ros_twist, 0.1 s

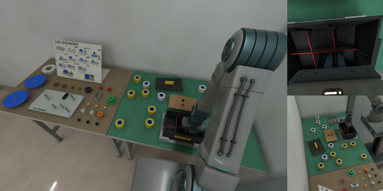R 378 -44 838, 2 0 -100, -5 -100 0, 14. Base. Camera 0 163 1571, 64 11 -76, 17 -99 0

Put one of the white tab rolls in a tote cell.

twist: {linear: {x: 0.001, y: -0.001, z: 0.070}, angular: {x: 0.07, y: 0.10, z: 0.00}}
gripper: {position: 0.014}
cmd_vel: {linear: {x: 0.000, y: 0.000}, angular: {z: 0.00}}
